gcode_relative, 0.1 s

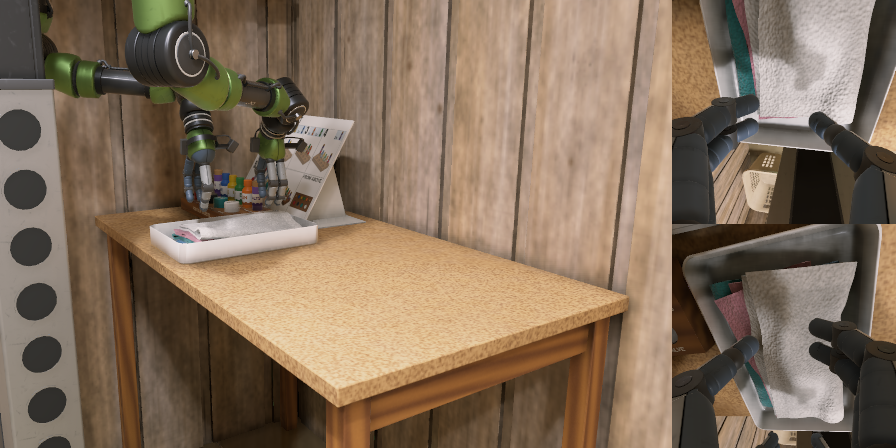R 425 -23 907, 1 12 -99, -24 -96 -12, 43, tips 0 -31 146, 12 30 147, -12 29 147. L 270 15 911, 2 15 -99, -24 -96 -15, 43, tips 0 31 145, 12 -29 147, -12 -30 146. Base. Camera -425 -1172 1167, 66 72 -22, 74 -68 1

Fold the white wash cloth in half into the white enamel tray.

T1 G91 G1 X2.1 Y-0.2 Z7.9 A-0.7 B0.0 C0.0 S47.9
T1 M100 (thumb) 0.0 -1.8 0.0
T1 M100 (index) 0.0 1.7 0.0
T1 M100 (middle) 0.0 1.7 0.0
T2 G91 G1 X0.9 Y-1.2 Z8.6 A-0.6 B0.3 C0.5 S48.2
T2 M100 (thumb) 0.0 1.3 0.0
T2 M100 (index) 0.0 -2.3 0.0
T2 M100 (middle) 0.0 -1.8 0.0
